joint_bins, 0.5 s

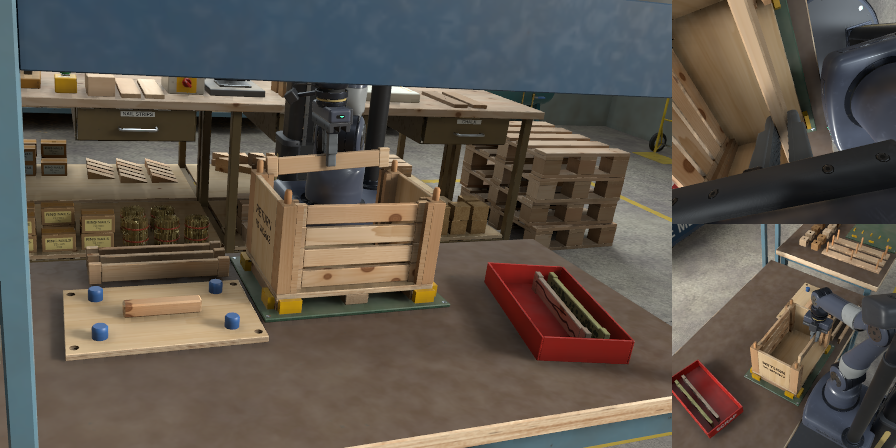R joints 30 -8 118 4 72 -122, 254 -96 239, 0 7 -100, -100 -1 0, 11. Torso joints 481. Base. Camera 1649 -642 635, -87 36 -34, 35 93 10

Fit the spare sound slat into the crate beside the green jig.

114 128 139 117 110 146 3 128 128 128 128
